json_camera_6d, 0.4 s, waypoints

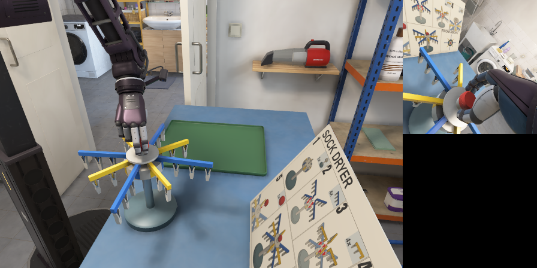R -136 23 618, 1 86 51, 16 51 -85, 39, tips 13 14 104, 20 65 105, 6 65 106, -8 34 53, -18 34 47. Base. Camera 556, -1 -86 -52
{"arm": {"position": [-0.136, 0.023, 0.618], "rotation": [0.986, -0.091, 0.137, 0.164, 0.507, -0.846], "gripper": 0.039, "thumb": [0.013, 0.014, 0.104], "index": [0.020, 0.065, 0.105], "middle": [0.006, 0.065, 0.106], "ring": [-0.008, 0.034, 0.053], "little": [-0.018, 0.034, 0.047]}, "base": [0.000, 0.000, 0.000]}

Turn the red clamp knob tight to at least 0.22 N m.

{"arm": {"position": [-0.137, 0.023, 0.618], "rotation": [0.500, -0.453, 0.738, 0.866, 0.250, -0.433], "gripper": 0.038, "thumb": [0.012, 0.014, 0.104], "index": [0.020, 0.065, 0.105], "middle": [0.006, 0.065, 0.106], "ring": [-0.008, 0.034, 0.055], "little": [-0.017, 0.033, 0.050]}, "base": [0.000, 0.000, 0.000]}
